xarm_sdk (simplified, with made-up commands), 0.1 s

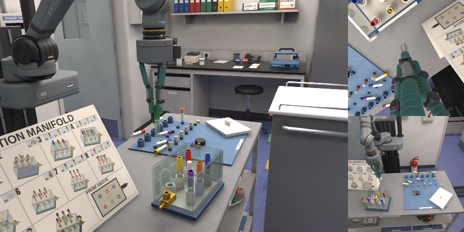R 576 -4 253, -1 0 -100, 4 -100 0, 15. Base. Camera 965 -757 509, -39 87 -31, 92 40 -3
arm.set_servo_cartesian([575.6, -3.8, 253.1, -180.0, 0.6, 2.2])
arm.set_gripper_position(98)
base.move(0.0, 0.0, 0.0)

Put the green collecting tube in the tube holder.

arm.set_servo_cartesian([608.6, -41.1, 264.2, -180.1, 0.3, 4.2])
arm.set_gripper_position(61)
base.move(0.0, 0.2, 0.0)
